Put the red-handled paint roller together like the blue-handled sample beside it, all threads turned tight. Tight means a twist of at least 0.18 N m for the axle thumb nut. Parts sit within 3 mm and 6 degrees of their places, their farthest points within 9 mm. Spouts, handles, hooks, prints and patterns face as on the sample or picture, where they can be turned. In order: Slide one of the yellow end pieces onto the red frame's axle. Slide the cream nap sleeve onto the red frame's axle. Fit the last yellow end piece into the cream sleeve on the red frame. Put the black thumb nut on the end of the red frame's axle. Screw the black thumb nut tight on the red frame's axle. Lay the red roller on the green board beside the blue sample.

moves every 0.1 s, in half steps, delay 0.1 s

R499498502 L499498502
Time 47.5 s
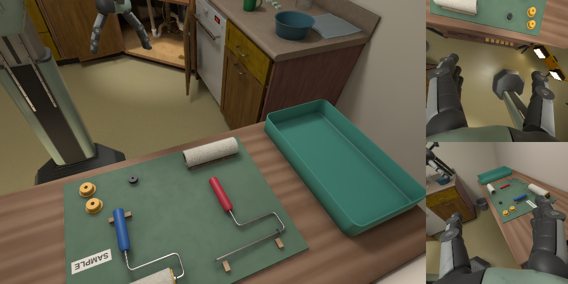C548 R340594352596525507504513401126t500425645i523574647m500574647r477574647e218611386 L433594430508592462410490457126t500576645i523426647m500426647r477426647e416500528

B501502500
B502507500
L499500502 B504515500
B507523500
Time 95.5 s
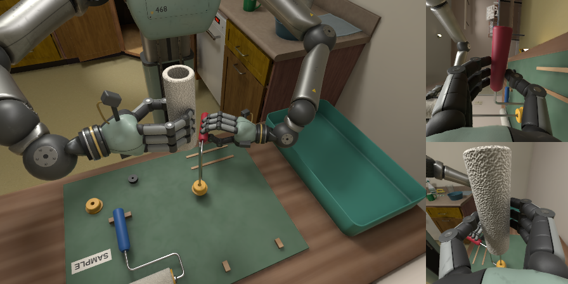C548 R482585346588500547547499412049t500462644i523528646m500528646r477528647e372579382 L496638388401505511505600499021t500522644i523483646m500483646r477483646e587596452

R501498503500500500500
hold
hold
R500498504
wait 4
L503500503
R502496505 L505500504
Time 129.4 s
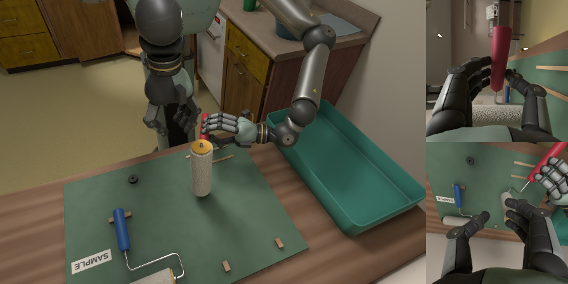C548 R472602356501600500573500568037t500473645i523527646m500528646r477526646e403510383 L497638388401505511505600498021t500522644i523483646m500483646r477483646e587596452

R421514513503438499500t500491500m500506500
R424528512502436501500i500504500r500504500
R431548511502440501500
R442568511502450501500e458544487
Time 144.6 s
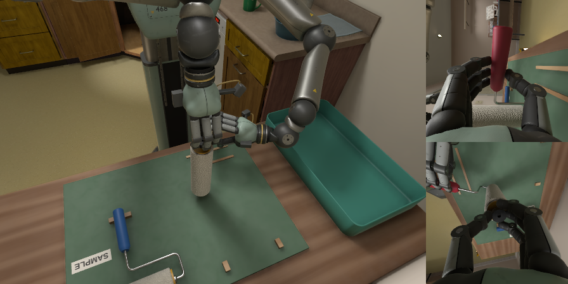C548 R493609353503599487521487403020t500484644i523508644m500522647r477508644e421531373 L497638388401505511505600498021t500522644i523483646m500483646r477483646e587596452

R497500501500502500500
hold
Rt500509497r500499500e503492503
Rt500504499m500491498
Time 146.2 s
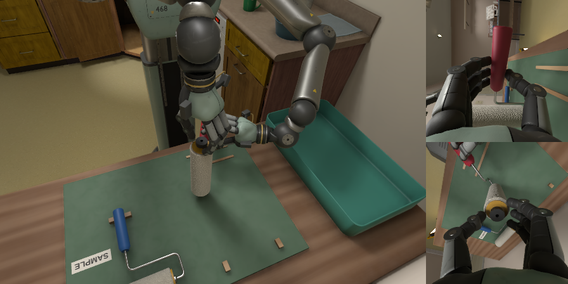C548 R493608352503600498592496461044t500470645i523527646m500532647r477527647e423516380 L497638388401505511505600498021t500522644i523483646m500483646r477483646e587596452

R497498501499384502500m500497500
R497498501500384500500
R497498501502386501500m500498500
R497500501501388503500e525478519
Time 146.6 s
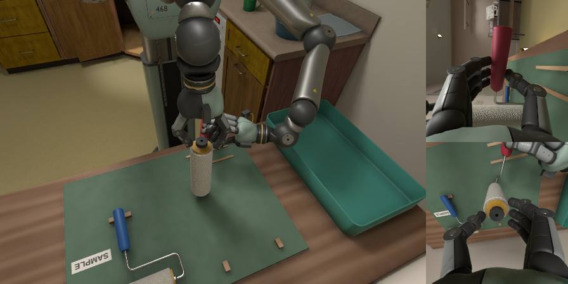C548 R493608352503600500589497546042t500470645i523528646m500529647r477528646e425512382 L497638388401505511505600498021t500522644i523483646m500483646r477483646e587596452

R500498500500386500500
R500498500500386500500
R499498502500388500500e522494509
R499498502499386502500e515506500
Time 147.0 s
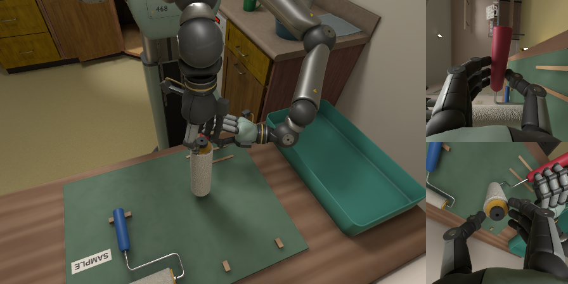C548 R493608352501600502524498597041t500470645i523528646m500529647r477528646e429507386 L497638388401505511505600498021t500522644i523483646m500483646r477483646e587596452

R499498502500386500500e509514493
R499500502500384500500e508518490
R497500503499386502500e506516490
R498498504499386502500e507514492
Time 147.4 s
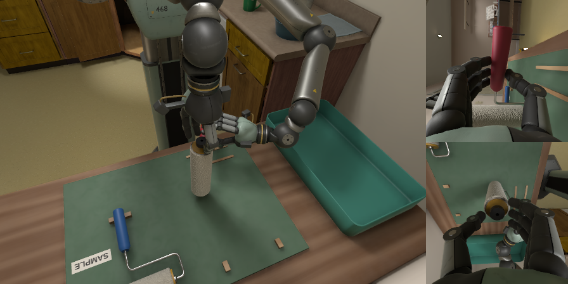C548 R493609352498600501443498582041t500470645i523528646m500529647r477528646e430510384 L497638388401505511505600498021t500522644i523483646m500483646r477483646e587596452

R498498504500384500500e508508497
R498500504500386500500e508502501
R498498504499386502500e506500500
R498498504499384502500
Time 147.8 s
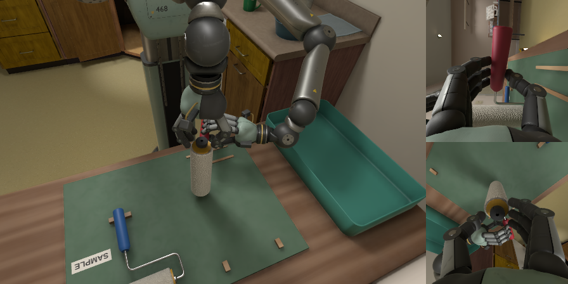C548 R493608352497600499401497511041t500470645i523528646m500529647r477528646e431510384 L497638388401505511505600498021t500522644i523483646m500483646r477483646e587596452

R497498503502384501500e502500501
R497498503502384501500e495506496
R497500503500386500500e496502498
R497498503500386500500
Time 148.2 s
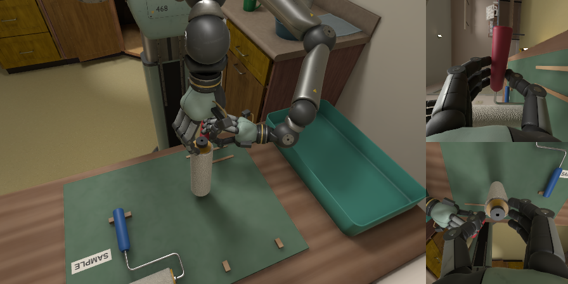C548 R494608352498600497427496431041t500470645i523528646m500529647r477528646e430509385 L497638388401505511505600498021t500522644i523483646m500483646r477483646e587596452

R497498503499386502500
R497498503499404502500
R497498501500430500500
R497498501500462500500
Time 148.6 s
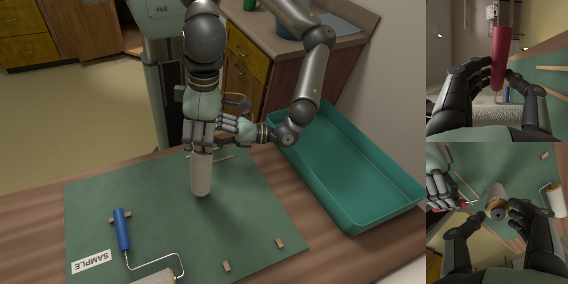C548 R493608352500600495495495400041t500470645i523528646m500529647r477528646e430505388 L497638388401505511505600498021t500522644i523483646m500483646r477483646e587596452

R497498501500484500500
hold
hold
hold
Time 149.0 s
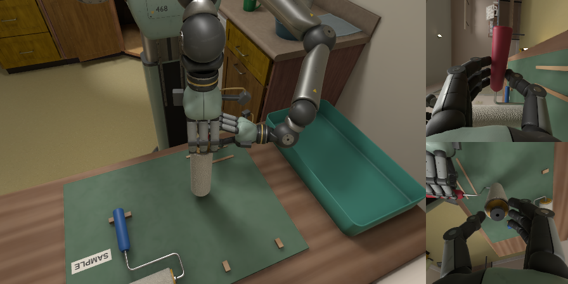C548 R493608352500600495507495400041t500470645i523528646m500529647r477528646e430504388 L497638388401505511505600498021t500522644i523483646m500483646r477483646e587596452

Rt500502500i500498500m500498500r500498500
R498500506t500506500i500495500m500494500r500495500
R497500507t500509500i500491500m500491500r500491500
R498500506499500502500t500511500i500489500m500489500r500489500
R498498504499502502500t500506500i500496500m500495500r500496500
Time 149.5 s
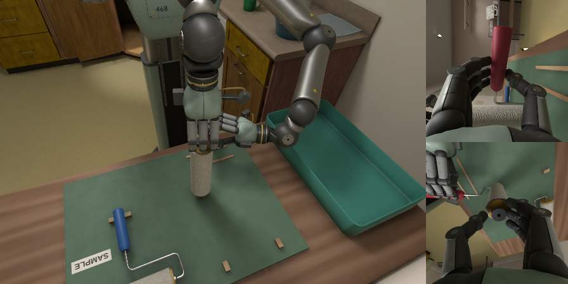C548 R493609353500600495507495400028t500477645i523520647m500523647r477521647e430504388 L497638388401505511505600498021t500522644i523483646m500483646r477483646e587596452

R500498504500508500500t500502499i500502500m500499499r500501500
R500500504500516500500t500504497i500501499m500497498r500501499
R498500504500532500500t500509495i500497498m500493497r500497498
R498498504500550500500t500509496
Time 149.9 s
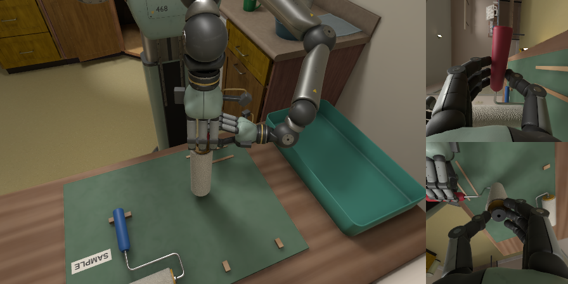C548 R494609353499600495493495400023t500482643i523519646m500523647r477519646e431505388 L497638388401505511505600498021t500522644i523483646m500483646r477483646e587596452

R499498502498570499500t500510497i500494499m500489498r500494499
R499500502498584499500m500488497
R500502500499590497500
R500502500499592497500i500497499m500485496r500497499
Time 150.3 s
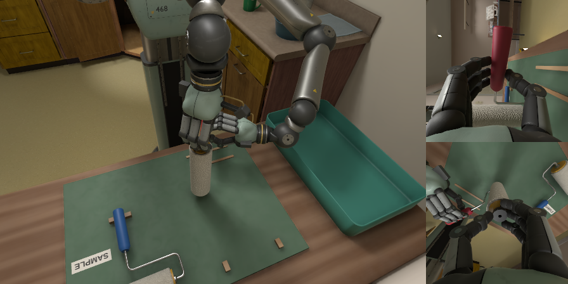C548 R494609353497600496439495421022t500485643i523514645m500524647r477514645e430510385 L497638388401505511505600498021t500522644i523483646m500483646r477483646e587596452

R499502502498590499500t500508497
R499504502498590499500i500498500
R499502502500590500500r500499500
R499502502501590498500t500508498
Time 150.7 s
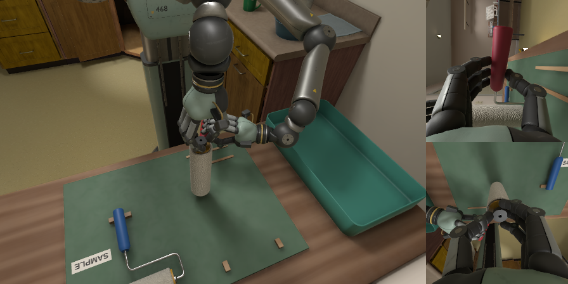C548 R494609352496600498403495477021t500485643i523512644m500524647r477512644e431515382 L497638388401505511505600498021t500522644i523483646m500483646r477483646e587596452

R499502502499590497500i500499500m500484496
R497502501498590499500
R497502503498590499500
R497502503499590497500t500510497i500499500m500484496r500499500
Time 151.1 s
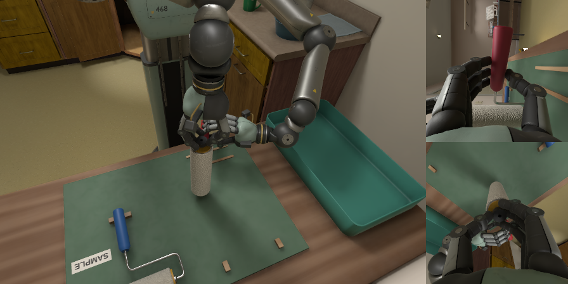C548 R494609352496600499410496543021t500484643i523511644m500523647r477512644e430520379 L497639389401505511505600498021t500522644i523483646m500483646r477483646e587596452

R497504503501590498500
R497504503500590500500
R497502503498590499500
R496502505498590499500
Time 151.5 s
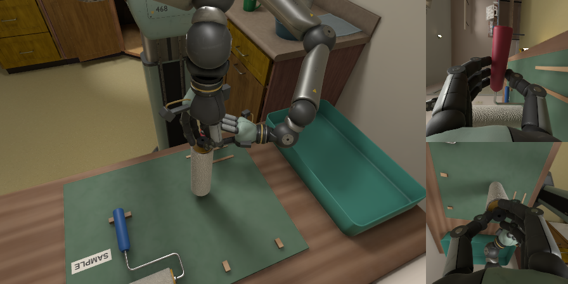C548 R494609351497600501457498590021t500483644i523511644m500522647r477511644e428524376 L497638389401505511505600498021t500522644i523483646m500483646r477483646e587596452

R496502505499588497500
R496502505501590498500
R496502505500592500500
R495504507500590500500
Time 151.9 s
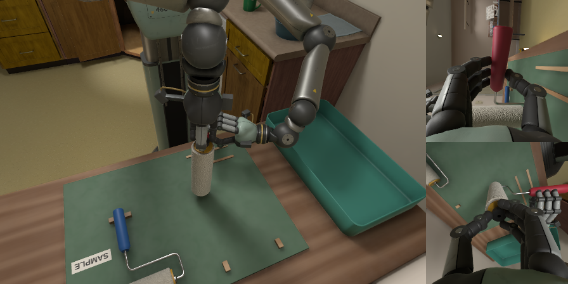C548 R493609351499600502523499597021t500483644i523510644m500522648r477511644e425528374 L497638388401505511505600498021t500522644i523483646m500483646r477483646e587596452

R495502507498590499500
R495502507499590497500
R498502506499590497500
R498502506498590499500
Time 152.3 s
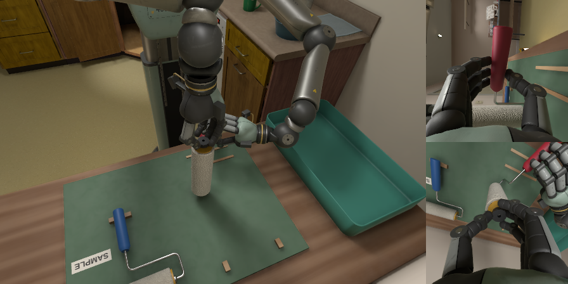C548 R493609352501600500579499561021t500484644i523510644m500522648r477511644e423530373 L497638388401505511505600498021t500522644i523483646m500483646r477483646e587596452

R498502506498590499500
R498500506499590497500
R498502506499590497500
R498502506500590500500
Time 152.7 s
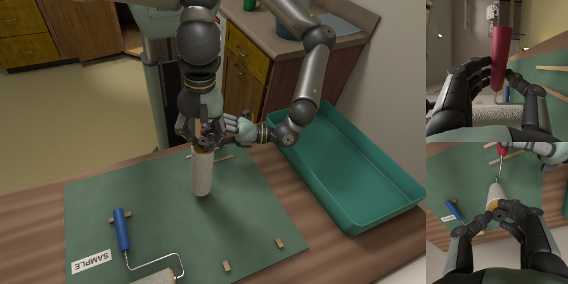C548 R493609352502600498600498498021t500484644i523510644m500523648r477511644e421530373 L497638388401505511505600498021t500522644i523483646m500483646r477483646e587596452

R500500506500590500500t500511496i500499500m500483495r500498500
R500502504498590499500
R500502504499590497500
R500500504499590497500
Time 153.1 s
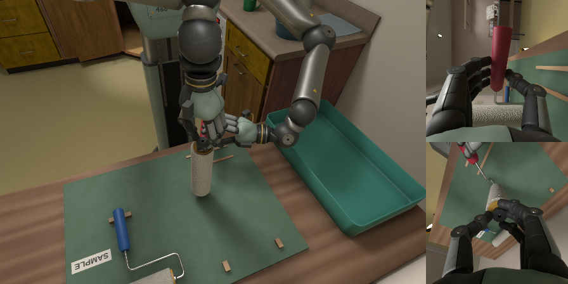C548 R493609353501600497577497436021t500484644i523510644m500523648r477509644e422530373 L497638388401505511505600498021t500522644i523483646m500483646r477483646e587596452

R498500504498592499500
R498502504498580499500
R501502503498562499500
R499500502500540500500
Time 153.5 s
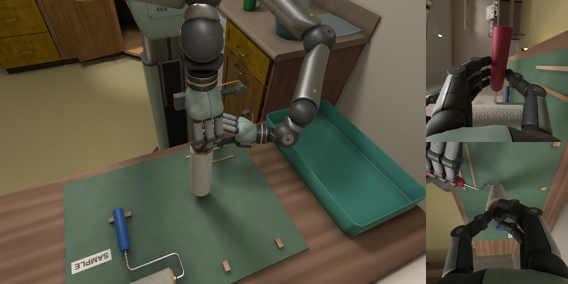C548 R493609353500600495528495404021t500484644i523510644m500523648r477509644e423529374 L497638388401505511505600498021t500522644i523483646m500483646r477483646e587596452

R499500502500518500500
hold
hold
Li500516494
Rt500506498m500491498e505488504
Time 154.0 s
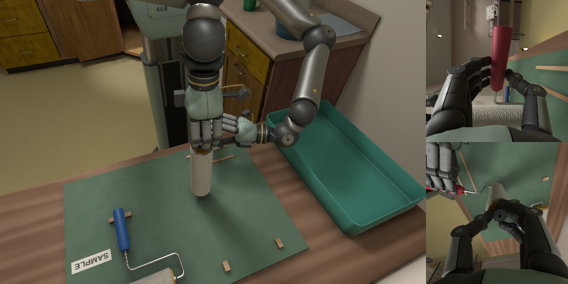C548 R493609353500600495520495402021t500484644i523510644m500523648r477509644e424529374 L497638388401505511505600498021t500522644i523483646m500483646r477483646e587596452

R497500503500496500500t500499500m500499500
R497498503500494500500i500501500m500501500r500501500e504486506
R497498501502494501500t500499500e506486507
R497496501500492500500t500499500i500502500m500500499r500502500e506486507
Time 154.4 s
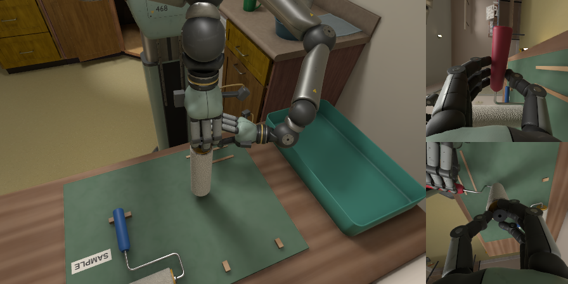C548 R493609353499600496523496403025t500483644i523510644m500525648r477509644e424525375 L497638388401505511505600498021t500522644i523483646m500483646r477483646e586596452

R498496499500486500500t500499500i500502500m500501500r500502500e504488506
R498494499500468500500t500495500i500506501m500504500r500506501
R498496499502442501500t500489500i500512501m500506499r500513501e503484508
R498498499502416501500t500488501i500515502m500506499r500515502
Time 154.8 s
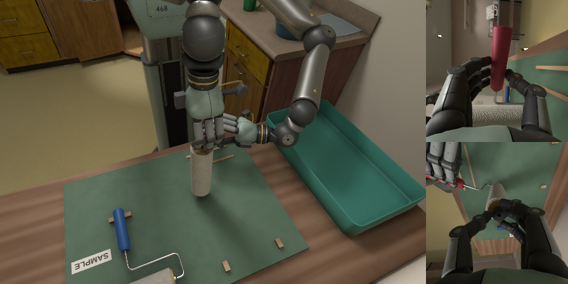C548 R493608353500600496547496412032t500479644i523516645m500528648r477515645e424522376 L497638388401505511505600498021t500522644i523483646m500483646r477483646e587596452

R498498499502398501500m500503499r500512502
R496498500502390501500t500495500i500508501m500500499r500508501
R496498500502388501500t500498500m500498499e504480510
R497498501502388501500m500498500
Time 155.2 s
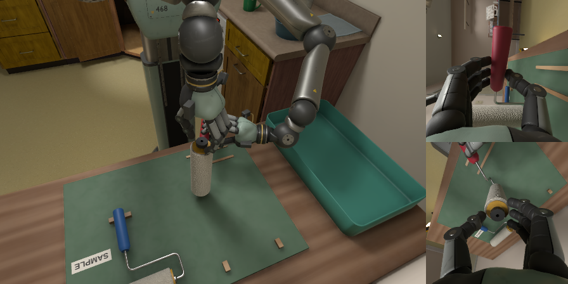C548 R493608352502600498596498472042t500470645i523528646m500530646r477527646e424518378 L497638388401505511505600498021t500522644i523483646m500483646r477483646e587596452

R499498502502388501500
R499498502502388501500e515478515
R498498499502386501500
R497498501502386501500
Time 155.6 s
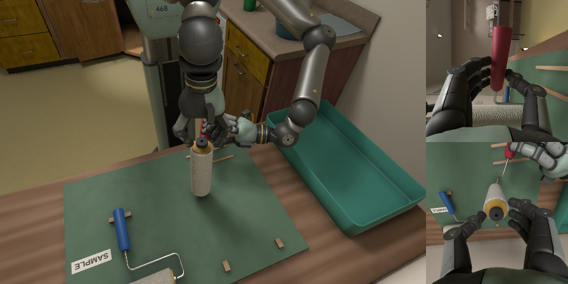C548 R493608352501600501585499552041t500470645i523528646m500529647r477528646e426513381 L497638388401505511505600498021t500522644i523483646m500483646r477483646e587596452

R499498502500386500500e525478519
R499498502500386500500
R499498502502388501500e520494508
R499500502502388501500e515512495
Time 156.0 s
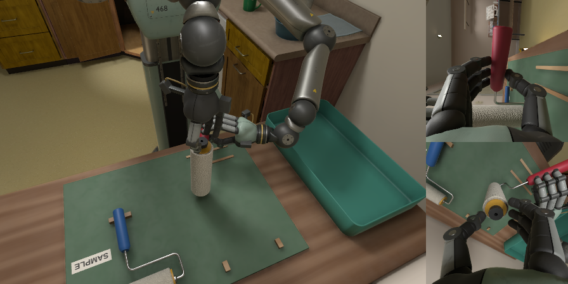C548 R493608352499600502517498598041t500470645i523528646m500529647r477528646e429509385 L497638388401505511505600498021t500522644i523483646m500483646r477483646e587596452

R499500502502386501500e511520489
R497498501501386503500e511514494
R499498502502386501500
R498500504502388501500e514500503
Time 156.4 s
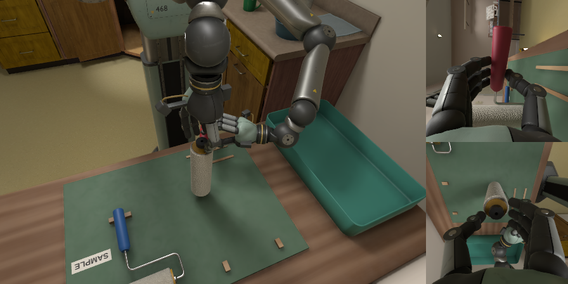C548 R494608352497600501438497578041t500470645i523528646m500529647r477528646e431510384 L497638388401505511505600498021t500522644i523483646m500483646r477483646e587596452

R498498504500388500500e508504501
R498498504502386501500e508502501
R497498503501388503500e506502500
R497498503502388501500e504500502
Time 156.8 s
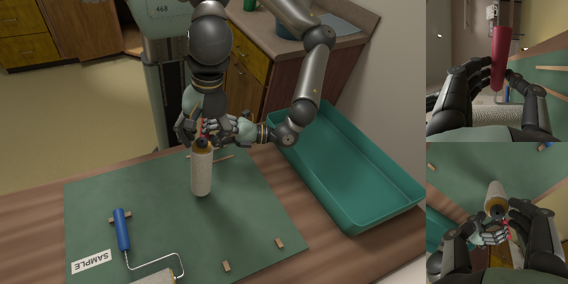C548 R494608352495600499400496505041t500470645i523528646m500529647r477528646e432510385 L497638388401505511505600498021t500522644i523483646m500483646r477483646e587596452

R497500503502388501500e500500500
R497498503502388501500e498500499
R498498504502388501500e498500499
R497498503502390501500
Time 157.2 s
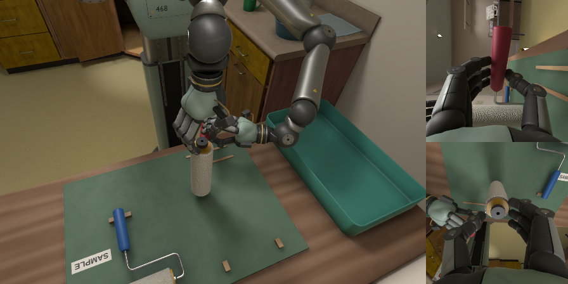C548 R494608353496600497430495428041t500470645i523528646m500529647r477528646e431509385 L497638388401505511505600498021t500522644i523483646m500483646r477483646e587596452

R497498501502388501500
R497498503500402500500
R497498503500428500500
R497498501500458500500
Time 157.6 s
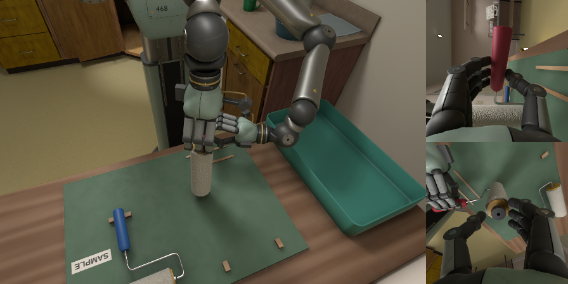C548 R494608353499600495493495400041t500470645i523528646m500529647r477528646e431505388 L497638388401505511505600498021t500522644i523483646m500483646r477483646e587596452

R497498501500482500500
hold
hold
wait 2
R498500504t500503500i500497500m500496500r500497500
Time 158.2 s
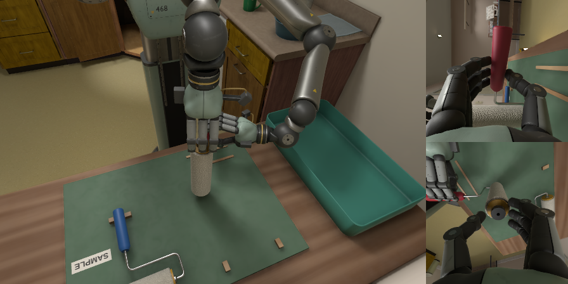C548 R493608353499600495501495400041t500470645i523528646m500529647r477528646e431504388 L497638388401505511505600498021t500522644i523483646m500483646r477483646e587596452

R498502506t500507500i500493500m500493500r500494500
R498504506t500510500i500490500m500490500r500490500
Rt500512500i500489500m500489500r500489500
R498502504502504501500t500501500i500501500m500499499r500501500
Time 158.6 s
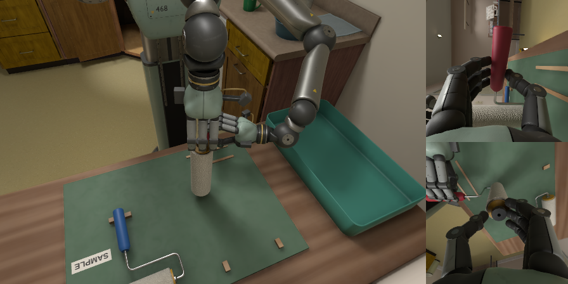C548 R494609353499600495501495400027t500478645i523520647m500523647r477520646e431505388 L497638388401505511505600498021t500522644i523483646m500483646r477483646e587596452

R498500504502508501500t500502498i500501499m500498498r500502499
R498500504500522500500t500506497i500500499m500495498r500500499
R498500504498540499500t500511495i500495498m500492497r500496498
R498500504498558499500m500492498
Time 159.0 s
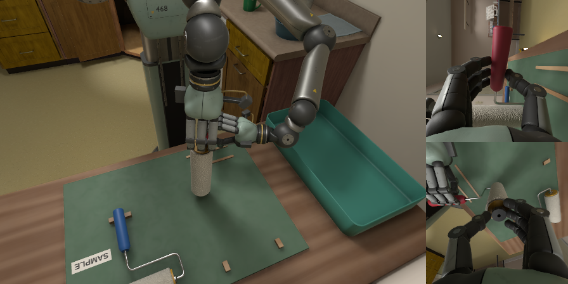C548 R494609353498600495484495401023t500483643i523519646m500524646r477520645e431506387 L497638388401505511505600498021t500522644i523483646m500483646r477483646e587596452

R501500503499576497500t500509497i500494499m500489498r500494499
R500500500499586497500t500507498m500487498
R500502500500590500500m500487497
R499502502500590500500t500507498i500498500m500485497r500498500
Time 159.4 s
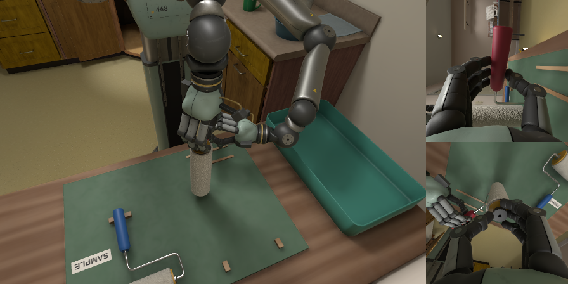C548 R494609353497600496430495429021t500485642i523513645m500524647r477514644e431510384 L497638388401505511505600498021t500522644i523483646m500483646r477483646e587596452

R499500502498590499500i500498500r500498500
R499500502498590499500t500508498m500485496
R499502502499588497500i500498500m500484496r500498500
R499502502499588497500t500509497
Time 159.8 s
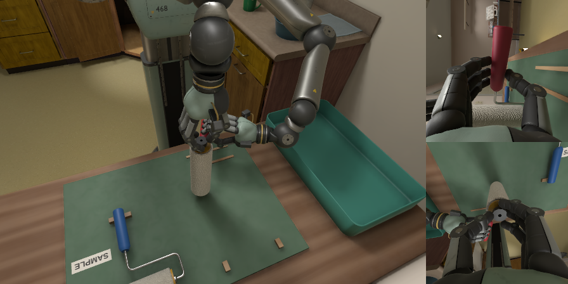C548 R494609352496600498401496488021t500485643i523512645m500524647r477512644e430515381 L497638389401505511505600498021t500522644i523483646m500483646r477483646e587596452

R497502501500590500500i500498500r500498500
R497504503500590500500m500483496
R497502503498590499500
R497502503498590499500
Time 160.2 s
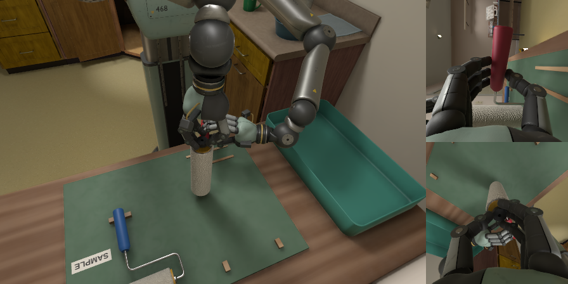C548 R494609352496600500415496552021t500485643i523510645m500523648r477511644e430520378 L497639389401505511505600498021t500522644i523483646m500483646r477483646e587596452

R497502503499590497500
R497502503499588497500
R497502503500588500500
R496504505500590500500
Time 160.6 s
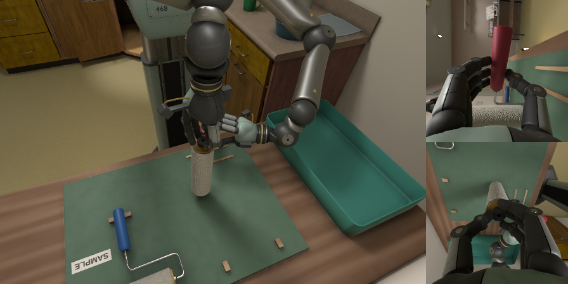C548 R494609351497600502466498594021t500484644i523510644m500522648r477511644e428525376 L497638389401505511505600498021t500522644i523483646m500483646r477483646e587596452

R496502505498590499500t500512496m500486496
R496502505499590497500
R494502504499590497500
R495502507500590500500
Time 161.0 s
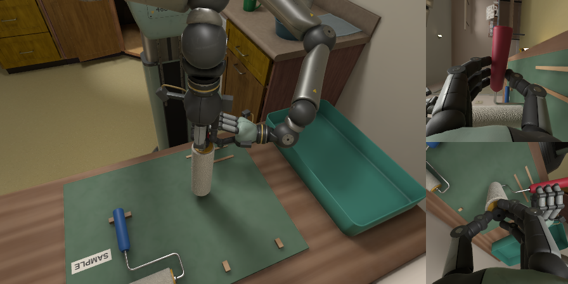C548 R493609351500600502532499595021t500484644i523510644m500522648r477511644e425529374 L497638388401505511505600498021t500522644i523483646m500483646r477483646e587596452

R495502507500588500500
R498502506498588499500
R498502506498590499500
R498502506498588499500
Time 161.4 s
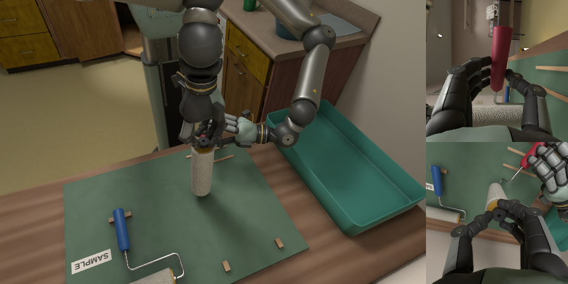C548 R493609352501600500584499554021t500484644i523510644m500523648r477511644e423530373 L497638388401505511505600498021t500522644i523483646m500483646r477483646e587596452

R498500506498588499500
R498502506499590497500t500510496m500484495
R498502506499590497500
R498502506500590500500
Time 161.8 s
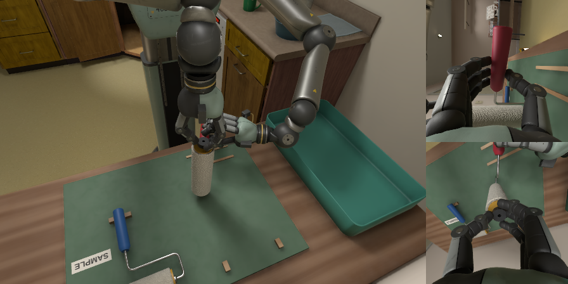C548 R493609353502600498600498490021t500485644i523510644m500523648r477511644e422530373 L497638388401505511505600498021t500522644i523483646m500483646r477483646e587596452

R498500506500590500500
R500500504498588499500t500511496i500499500m500483495r500499500
R500502504498590499500
R500502504498590499500
